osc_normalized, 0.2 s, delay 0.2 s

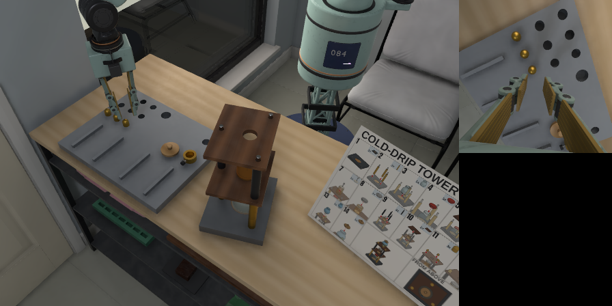R 555 -745 928, 0 2 -100, -44 90 2, 36. Base. Camera 1480 -336 1774, -67 -5 -74, -8 100 1

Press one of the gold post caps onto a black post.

[-0.007, -0.009, -0.014, -0.005, -0.001, 0.011, 0.59, 0.000, 0.000, 0.000]
